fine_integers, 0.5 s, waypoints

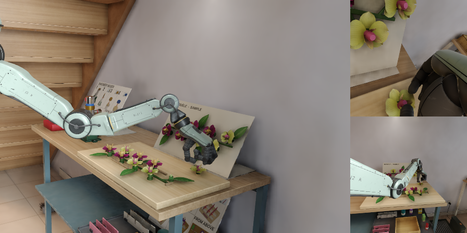R 847 -172 60, 0 0 -100, 86 -51 0, 11, tips 22 35 129, 24 78 131, 8 52 89, -13 48 79. Camera 424 -1309 481, 26 95 -19, 96 -26 5
84713,-17158,5990,27328,15485,-64,1102,2186,3493,12899,2354,7790,13091,793,5220,8916,-1328,4821,7940

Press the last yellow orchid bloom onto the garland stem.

84776,-17161,4586,27313,15465,-6,1059,2194,3489,12892,2353,7794,13087,792,5238,8884,-1329,4796,7956
